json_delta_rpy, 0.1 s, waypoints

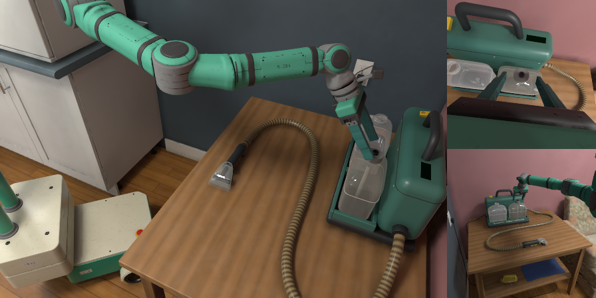R 751 -575 962, 40 -42 -81, -71 -70 0, 82. Camera 135 -1090 1535, 25 72 -65, 95 -32 1

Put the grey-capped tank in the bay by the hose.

{"arm": {"position": {"x": -8.9, "y": 10.3, "z": 17.7}, "rotation": {"roll": 0.2, "pitch": 0.2, "yaw": 0.8}}}
